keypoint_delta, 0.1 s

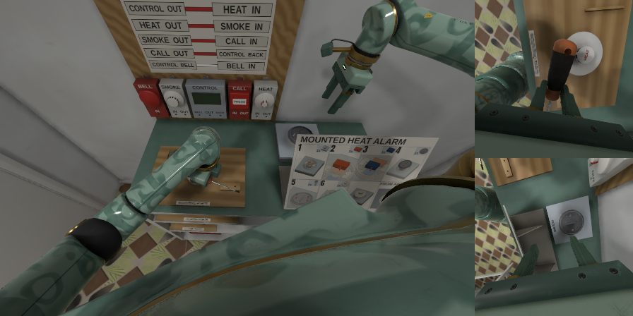R 283 359 435, -13 99 -1, 3 1 100, 62. L -106 546 265, -12 99 4, 33 0 94, 27. Base. Camera 1512, 0 84 54, 100 0 0

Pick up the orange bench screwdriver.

R485497507499498495479498494 L534489509476494499484494555 B500500500
